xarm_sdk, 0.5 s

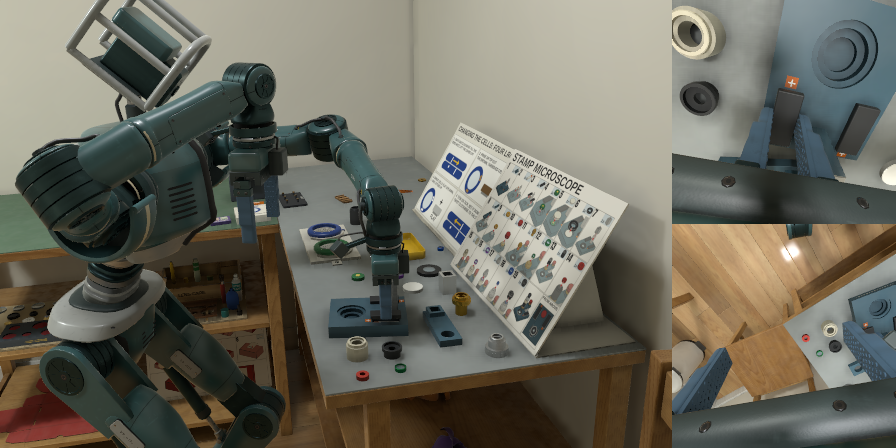R 343 -241 288, 0 -1 -100, 0 100 -1, 110. L 504 -48 48, 0 0 -100, -16 99 0, 23. Base. Camera 659 -1148 616, -20 92 -33, 98 19 -5
right.set_servo_cartesian([343.0, -240.8, 288.5, -179.6, -0.2, 180.0])
right.set_gripper_position(850)
left.set_servo_cartesian([504.5, -48.3, 47.8, -180.0, 0.0, -170.7])
left.set_gripper_position(176)
base.move(0.0, 0.0, 0.0)

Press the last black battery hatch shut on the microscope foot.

right.set_servo_cartesian([343.1, -240.8, 288.5, -179.6, -0.2, 180.0])
left.set_servo_cartesian([505.1, -47.9, 28.6, -179.9, 0.0, -170.7])
left.set_gripper_position(106)
